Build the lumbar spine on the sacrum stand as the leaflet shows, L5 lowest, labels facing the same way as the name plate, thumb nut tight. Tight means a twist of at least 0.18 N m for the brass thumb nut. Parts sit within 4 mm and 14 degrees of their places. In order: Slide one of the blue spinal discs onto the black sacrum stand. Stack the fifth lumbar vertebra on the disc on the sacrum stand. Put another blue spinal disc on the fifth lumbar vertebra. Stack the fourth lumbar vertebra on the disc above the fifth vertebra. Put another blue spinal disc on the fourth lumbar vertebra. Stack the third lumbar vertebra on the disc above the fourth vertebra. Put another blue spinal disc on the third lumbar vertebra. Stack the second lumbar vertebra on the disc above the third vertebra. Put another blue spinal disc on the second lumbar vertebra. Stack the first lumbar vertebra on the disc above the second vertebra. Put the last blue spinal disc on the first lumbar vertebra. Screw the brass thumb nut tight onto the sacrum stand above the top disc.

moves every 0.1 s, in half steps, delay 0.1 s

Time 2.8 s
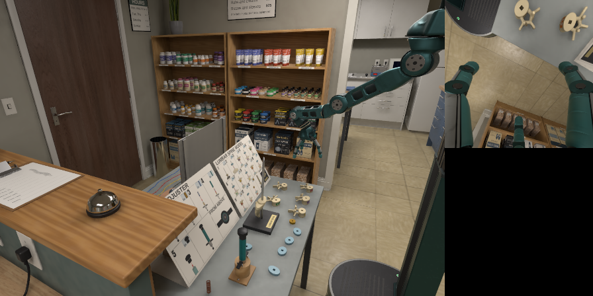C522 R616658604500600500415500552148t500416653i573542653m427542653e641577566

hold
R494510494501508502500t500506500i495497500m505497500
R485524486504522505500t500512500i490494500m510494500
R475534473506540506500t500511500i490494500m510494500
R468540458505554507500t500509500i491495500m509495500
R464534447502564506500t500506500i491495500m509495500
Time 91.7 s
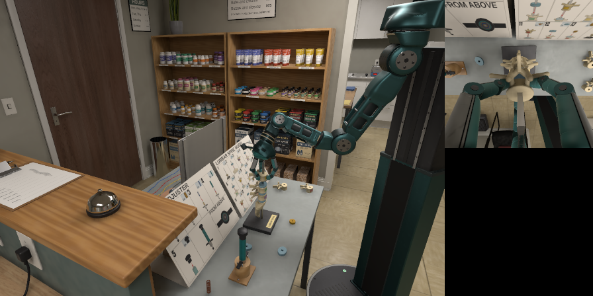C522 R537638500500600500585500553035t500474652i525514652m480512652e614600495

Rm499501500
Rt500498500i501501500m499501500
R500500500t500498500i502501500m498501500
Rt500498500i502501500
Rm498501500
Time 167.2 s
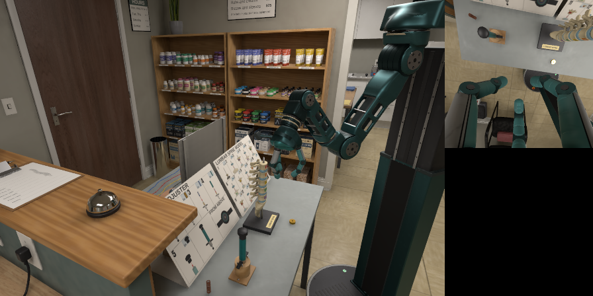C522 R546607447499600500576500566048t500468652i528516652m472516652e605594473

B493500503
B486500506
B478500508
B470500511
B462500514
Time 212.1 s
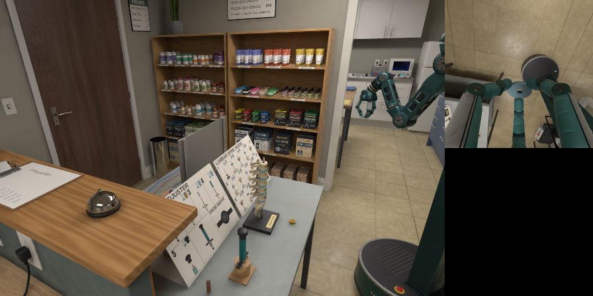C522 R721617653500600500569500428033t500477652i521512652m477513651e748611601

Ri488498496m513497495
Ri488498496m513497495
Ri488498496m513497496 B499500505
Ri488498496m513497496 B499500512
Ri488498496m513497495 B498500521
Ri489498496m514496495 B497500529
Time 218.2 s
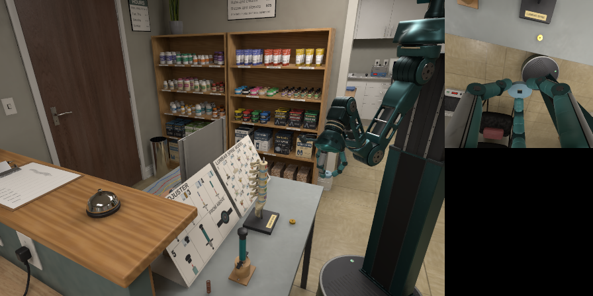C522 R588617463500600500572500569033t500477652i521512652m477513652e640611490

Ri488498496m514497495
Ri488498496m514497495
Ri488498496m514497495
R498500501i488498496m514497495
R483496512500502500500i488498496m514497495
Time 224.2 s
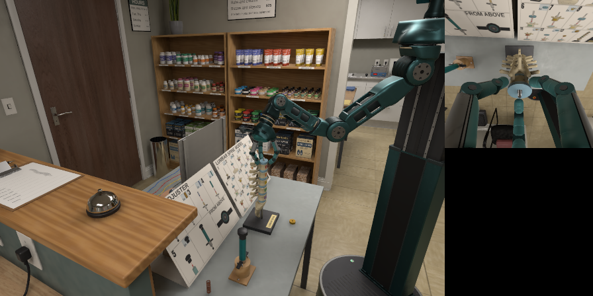C522 R537620501500600500583500556045t500469652i526515652m473516652e611591507

R500468500
R498456501
R500456500
R500470500
R500488500
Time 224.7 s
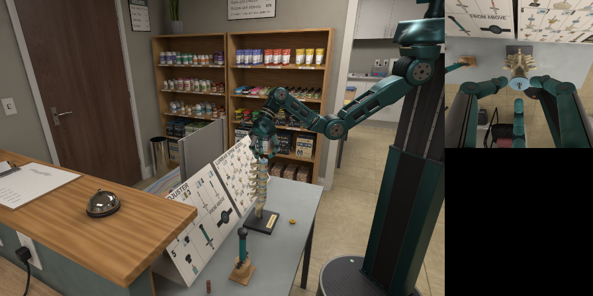C522 R537612501500600500583500556045t500469652i527515652m473515652e608588507

hold
hold
R516488492501502502500t500502500i499499500
R535478485501506502500t500501500
R563488480501512502500t500504499i495497499m505497499
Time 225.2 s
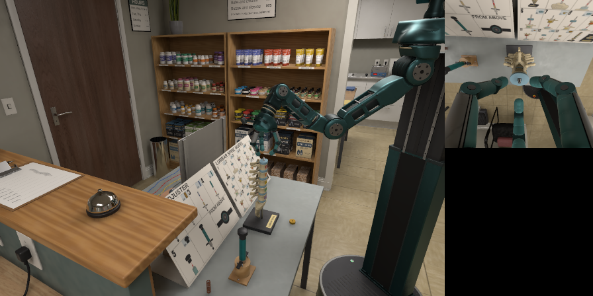C522 R539609500499600500583501556044t500470652i526515652m473515652e608587507

R584508481501516502500t500502500i498499500m503498500
R588538485500518500500t500502500i497499500
R576562494499518498500i500500501m500500501
R564580501499518496500t500502500i498499500m502499500
R552588503499516498500t500505499i493496498m507496498
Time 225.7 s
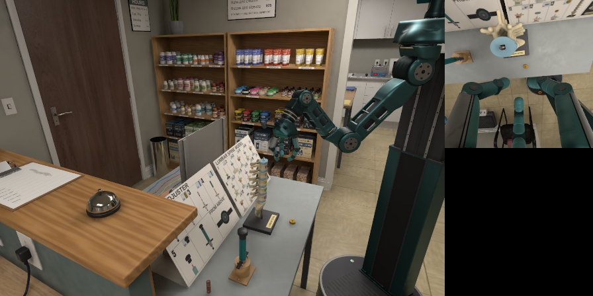C522 R560619496498600500591502541037t500473652i523513652m476514652e627604504

R546594505499514498500t500500501i501500500m500500501
R540596505500512500500t500498501m498501501
R534596505498510501500
R529598503498508501500
R522602503
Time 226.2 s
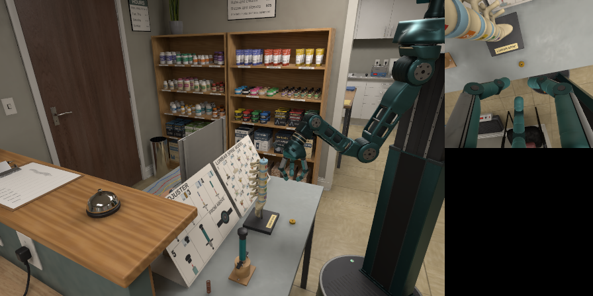C522 R569643497499600499595502532037t500473653i524514652m477513652e647614504

R516602498502502499500
R512602498502502499500
R507602495
R505602496502500499500
R502598495502498499500
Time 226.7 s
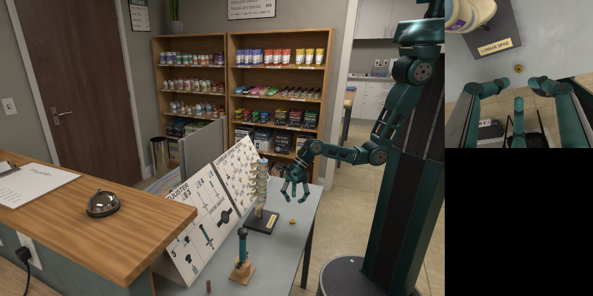C522 R572670497500600500595500531038t500473653i524514652m477514652e655617503

R501586496
R501570496501498502500
R499546498
R500528500
R500512500
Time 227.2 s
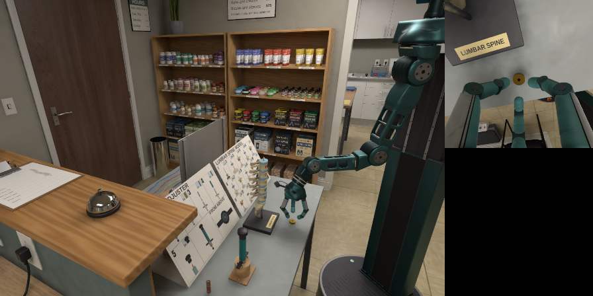C522 R572686496500600501595500532038t500473653i524514652m477514652e654617503

R500504500
hold
hold
R500514500
R498528501
R500532500
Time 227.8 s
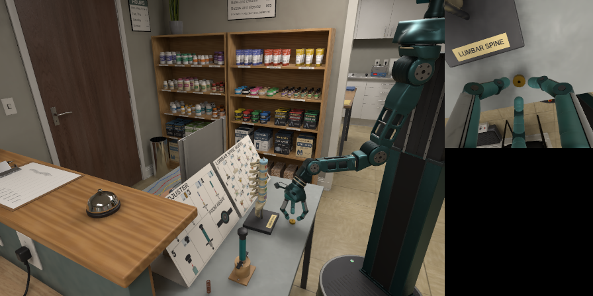C522 R572689496500600501595500532038t500473653i524514652m477514652e653616503

R500528500
R500522500
R500516500
hold
R500502500
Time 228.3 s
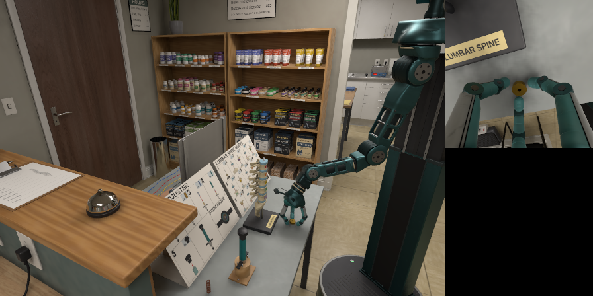C522 R572695496500600501595500532038t500473653i524514652m477514652e652616503

Rt500503500i498499500m502499500
Rt500506500i496498500m504498500
hold
Rt500506500i496498500m504498500
Rt500506500i496498500m504498500
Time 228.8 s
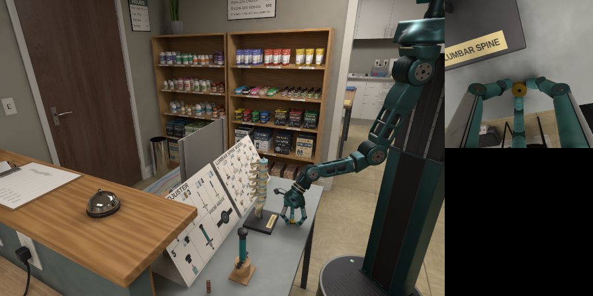C522 R572695496500600500595500532028t500479653i520512652m480511652e652616503

Rt500506500i496498500m504498500
Rt500501499i496498500m504497500
Rt500503498i497498498m504498498
Rt500507496i493496496m507496496
Rt500511496i489494494m511494494
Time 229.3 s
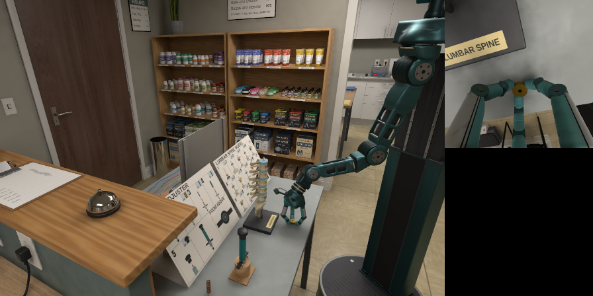C522 R572695496500600500595500532023t500482652i518510652m483510652e652616503

Rt500510496
hold
Rt500508496
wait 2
R500494500
R500482500e498482501
R500464500e498464501
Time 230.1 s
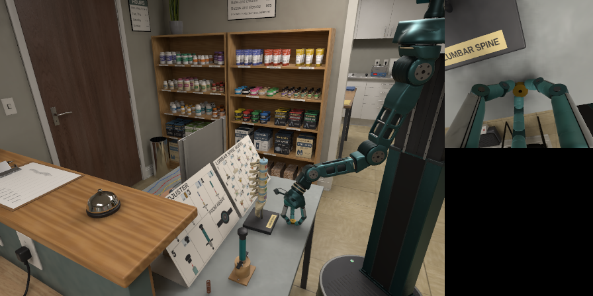C522 R572694496500600501595500532022t500483652i518510652m483510652e652615503

R500454500e498454501
R500454500e500456500
R500462500e498458501
R500478500e496472501
Re498490501
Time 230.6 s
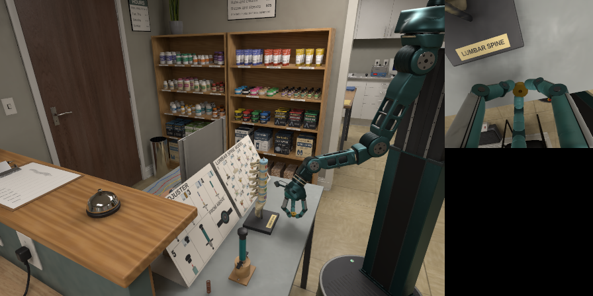C522 R572684496500600501595500532022t500483652i518510652m483510652e652604503

hold
hold
hold
R500478506500496500500
R498454513499492498500
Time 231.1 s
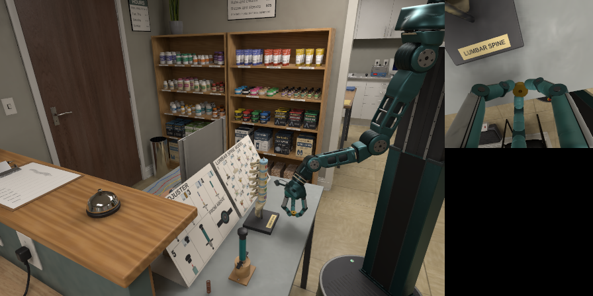C522 R572684496500600501595500532022t500483652i518510652m483510652e652604503

R497428522500488500500
R497412527500484500500
R495402527500482500500
R493398528499480498500
R490398525499478498500
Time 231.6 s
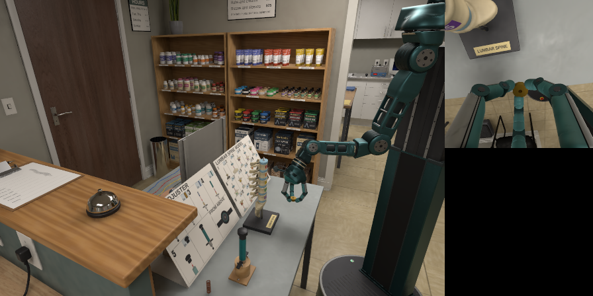C522 R572663502499600500590501544022t500483652i518510652m483510652e653605505

R487396522499474498500
R483398517499470498500
R477400513500468500500
R473404508500466500500
R472412504501464497500
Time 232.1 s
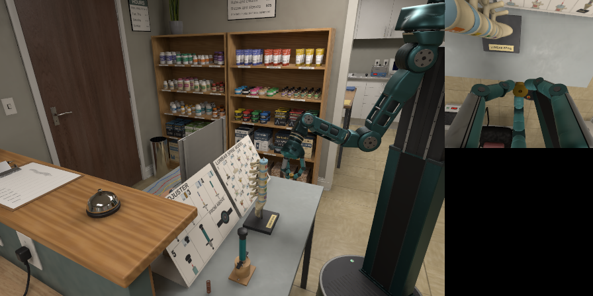C522 R567636507499600500576501565022t500483652i518510652m483510652e641601509

R468420501501462497500
R465428498499464498500
R464434494499464498500
R463442492500464500500
R460452489500464500500
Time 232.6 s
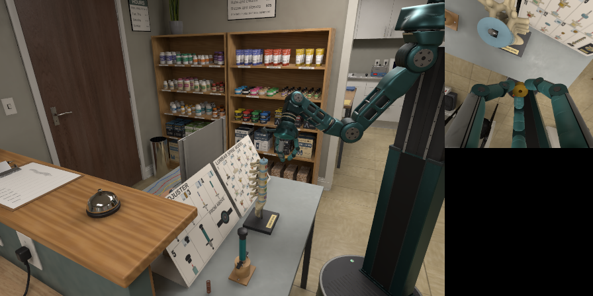C522 R560619507500600500553500585022t500483652i518510652m483510652e627592512

R455460488500464500500
R453470487499464498500
R450480486499464498500
R455490486498470501500
R462496488499476503500t500508497i489494495m511495495
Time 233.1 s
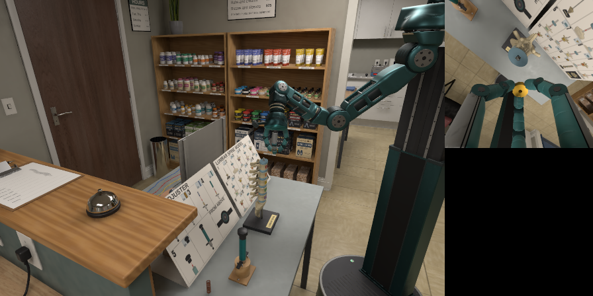C522 R548609504501600500523499597022t500483652i518510652m483510652e611579512

R474498492501484502500m511495495
R483498495500490500500m511495495
R493500498500494500500m511495495
Rm511495495
Rm511495495
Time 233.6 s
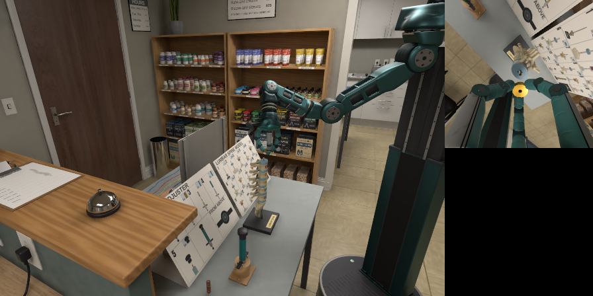C522 R542609502500600500509500600022t500483652i518510652m483510652e605572512

Rm511495495
R499500498m511495495
R490504495m511495495
R480508490m511495495
R480512490m511495495
R485514493m511495495
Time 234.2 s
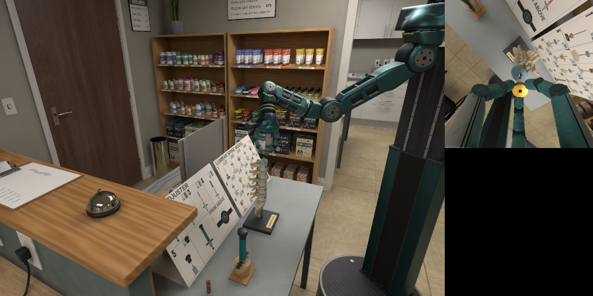C522 R539610500501600500509500600022t500483652i518510652m483510652e604569511

R492512496m511495495
R497510499m511495495
R502508499m511496495
R502510499m511496495
R500510500m511496495
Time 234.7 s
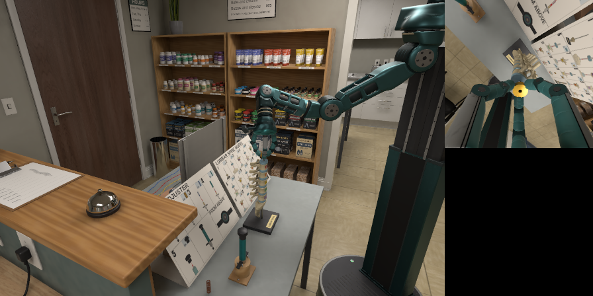C522 R538613500500600500509500600022t500483652i518510652m483510652e603569511

R500510500m511496495
Rm511496495
R500502500m511496495
Rm511496495
Rm511496495
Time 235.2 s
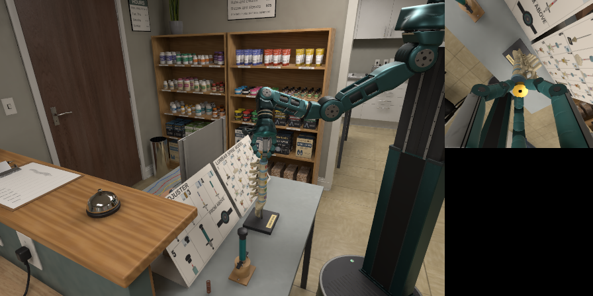C522 R538615500500600500509500600022t500483652i518510652m483510652e604570511

R500500500t500506497i492495496m508497496
R500504500t500502499i497498499m503499499
R500508500500508500500t500501500i499500500m501500500
R500506500500544500500t500501500
R500502500501582502500t500501500i499500500m501499500
R500502500501604502500
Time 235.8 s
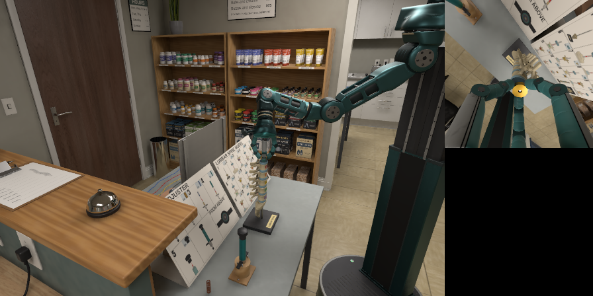C522 R538616500500600500529500596024t500481653i518511652m482510653e608575510

R500500500500608500500
R500500500500608500500t500502499m502499499
R498500501500602500500i498499499
R497500499501566502500
R498500501501526502500t500502499m503499499
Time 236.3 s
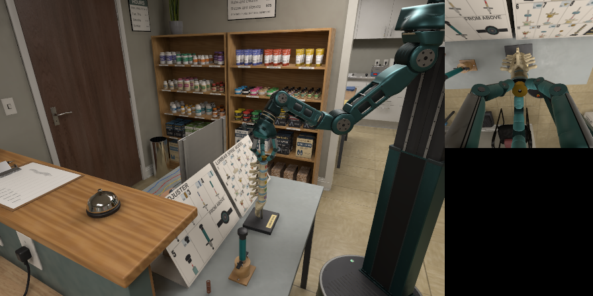C522 R537616500500600500594500535024t500482653i519511653m482510653e615583505

R500500500t500502499i497498499
Rt500502499i497498498m503498498
R503500501502502499500t500499499i499499498m500500498
R503500503502510499500t500497499i501501498m498501498
R503500503t500497499m498501499
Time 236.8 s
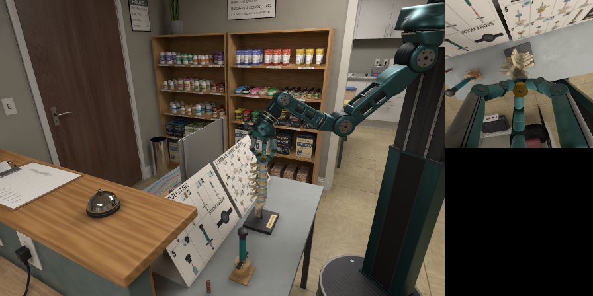C522 R537616500500600500596500529025t500481652i519511652m482510651e615584504

R503500503500468500500t500498500i502501500m498501500
R503500501499418498500m499501501
R501500502499392498500i500500501m500500501
R498498501498386501500
R498500501498386501500
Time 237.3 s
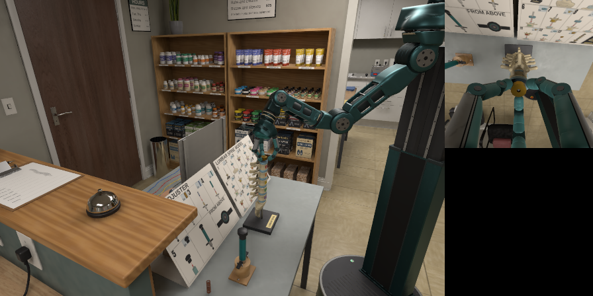C522 R538616501500600501567499574029t500478652i521512651m480512652e611579509

R498500501498384501500
R500498500500384500500
R500496500500392500500t500502501i499499501m501499501
R499498498497422499500t500500501i497498501m503498501
R500500500499464498500t500501499i499499500m501500500
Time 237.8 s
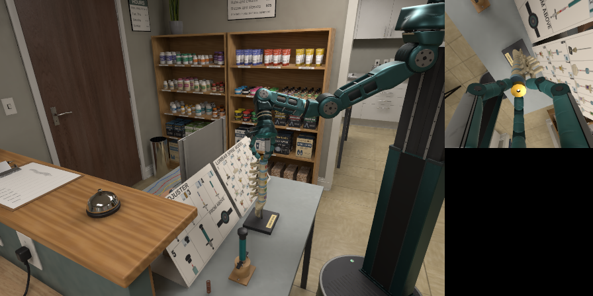C522 R538616501499600501483499598029t500478653i520512652m481511652e600564511

R500500500500526500500t500504498i497498498m503498498
R500500500500578500500t500509497i493496496m507496496
R503500501500606500500i493496497m508495497
R503500501500614500500t500509497i492495497m509495496
R502500499500614500500t500510496i490494496m511494495
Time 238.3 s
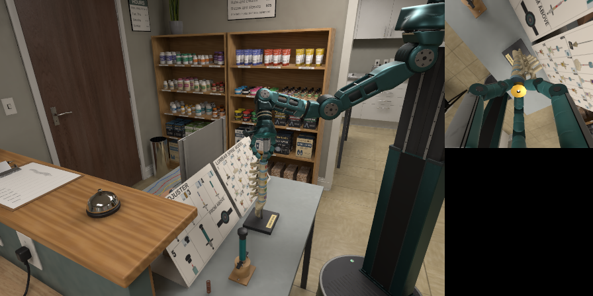C522 R538616501500600500521500598022t500480652i517510651m483510652e607574511

R502500499500614500500i489494495m512493495
R502500499501614502500t500511495i488493494m513493494
R502500499501612502500t500509496i491495495m510494495
R500500500503584501500t500503499i497498499m504498498
R500500500503544501500t500499500i501500500m499500500
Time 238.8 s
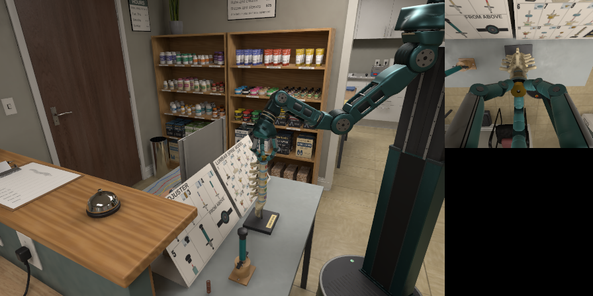C522 R538616501500600499590500543022t500481652i516509651m483510652e615583506

R500500500502480499500i501501500m499501500
R500500500502422499500t500498500i501501500m499501500
R501500502500392500500i501501500m498501500
R501500502498386501500
R498500501498386501500t500499500
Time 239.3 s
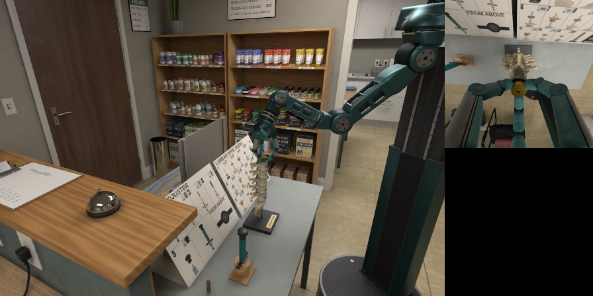C522 R538616501500600501569499572027t500478653i518511652m481511652e611579509

R498500501500384500500
R500498500500384500500
R499498498497390499500t500503500i499500501m501499501
R499498498497418499500t500502499i499499499m502499499
R500498500500458500500t500506497i493496497m507496497
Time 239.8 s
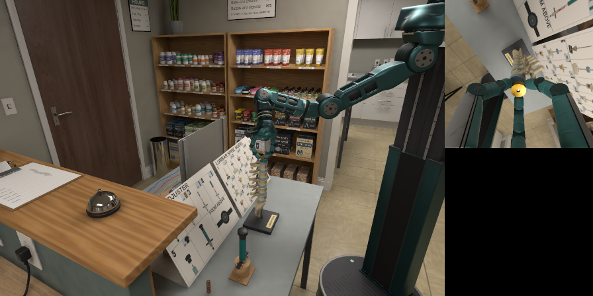C522 R538616501500600500476500597027t500478653i519511652m481511653e598560511

R501500502500520500500t500511496i487493494m513492494
R500500500500574500500t500510496i489494495m511494495
R503500501500604500500i491495496
R503500501500614500500t500510496i490494495m512493494
R503500501500616500500t500511495i488493494m513492493
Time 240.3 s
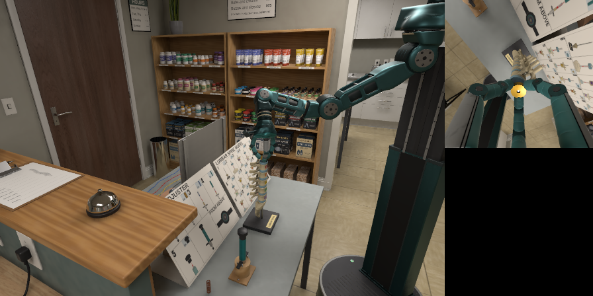C522 R538616501500600500519500598022t500480652i516509651m483510651e607574511

R502500499500614500500t500512495i486492493m514491493
R502500499501614502500m514491492
R502500499501612502500t500510496i489493495m512493494
R502498499503586501500t500504498i495497498m505497498
R499498498503548501500t500499500i501500500m499500500
